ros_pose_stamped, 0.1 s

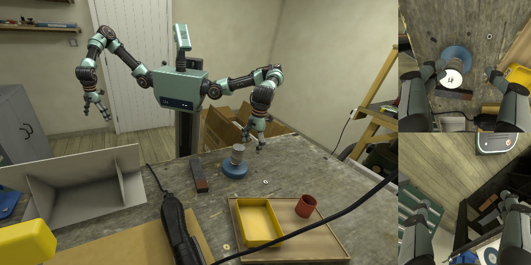R 411 -361 146, 0 0 -100, 0 100 0, 126, tips 0 -75 146, 12 74 147, -12 74 147. L 410 493 176, -1 1 -100, 79 62 0, 73, tips 0 48 146, 12 -43 147, -12 -43 147. Base. Camera 1131 443 636, -82 -23 -52, -30 95 6
right_pose: {position: {x: 0.4106, y: -0.3606, z: 0.1463}, orientation: {x: 0.000, y: -1.000, z: 0.001, w: 0.001}}
right_gripper: {position: 0.1261}
right_thumb: {thumb_x: 0.0000, thumb_y: -0.0749, thumb_z: 0.1456}
right_index: {index_x: 0.0115, index_y: 0.0736, index_z: 0.1467}
right_middle: {middle_x: -0.0115, middle_y: 0.0736, middle_z: 0.1467}
left_pose: {position: {x: 0.4101, y: 0.4931, z: 0.1760}, orientation: {x: -0.438, y: -0.899, z: -0.003, w: 0.007}}
left_gripper: {position: 0.0733}
left_thumb: {thumb_x: 0.0000, thumb_y: 0.0478, thumb_z: 0.1456}
left_index: {index_x: 0.0115, index_y: -0.0425, index_z: 0.1467}
left_middle: {middle_x: -0.0115, middle_y: -0.0427, middle_z: 0.1467}
base: {forward: 0.0000, left: 0.0000, turn_left: 0.000}

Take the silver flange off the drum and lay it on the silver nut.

right_pose: {position: {x: 0.4109, y: -0.3611, z: 0.1460}, orientation: {x: 0.000, y: -1.000, z: 0.000, w: 0.001}}
left_pose: {position: {x: 0.4106, y: 0.4537, z: 0.1824}, orientation: {x: -0.468, y: -0.884, z: -0.001, w: 0.003}}
left_gripper: {position: 0.0667}
left_thumb: {thumb_x: 0.0000, thumb_y: 0.0435, thumb_z: 0.1456}
left_index: {index_x: 0.0115, index_y: -0.0408, index_z: 0.1467}
left_middle: {middle_x: -0.0115, middle_y: -0.0409, middle_z: 0.1467}
